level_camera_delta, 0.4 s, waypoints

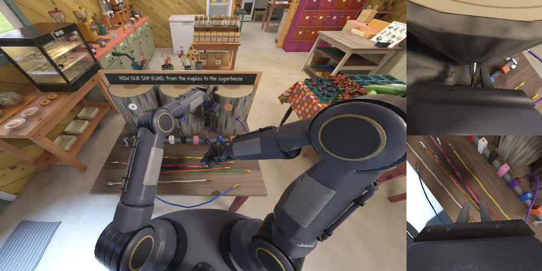R 3 580 343, -40 84 37, 56 -10 82, 23. L 71 567 663, 32 87 38, 76 0 -65, 26. Base. Head 0 50. Camera 773, 0 77 64, 100 0 0

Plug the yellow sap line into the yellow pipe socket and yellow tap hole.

R524513494493491496500 L498493497500500499497 B500500500
